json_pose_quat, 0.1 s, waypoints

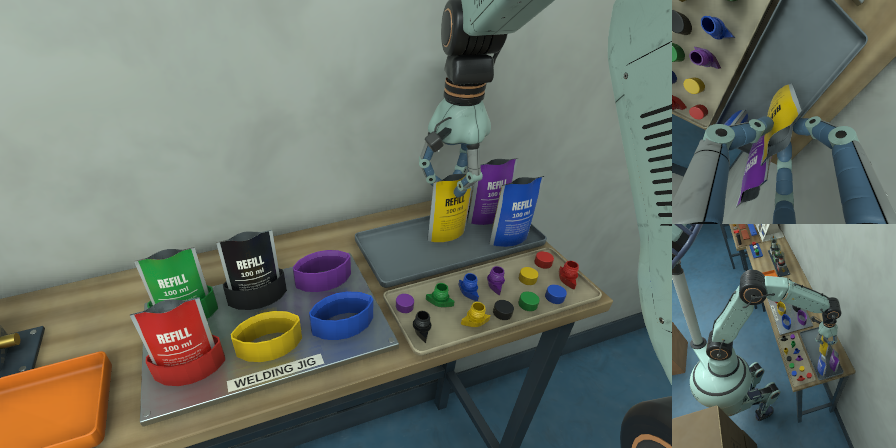R 415 -266 116, 0 0 -100, 96 -28 0, 24, tips 0 -22 146, 16 10 146, -16 10 146. Camera 33 278 523, 63 -48 -61, -63 -78 -4
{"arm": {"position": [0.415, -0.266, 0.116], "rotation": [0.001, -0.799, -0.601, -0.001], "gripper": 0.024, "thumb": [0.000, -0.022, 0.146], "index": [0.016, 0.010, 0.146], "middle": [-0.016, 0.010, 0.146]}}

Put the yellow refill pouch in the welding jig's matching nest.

{"arm": {"position": [0.415, -0.266, 0.136], "gripper": 0.009, "thumb": [0.000, -0.016, 0.144], "index": [0.013, 0.006, 0.144], "middle": [-0.012, 0.007, 0.144]}}
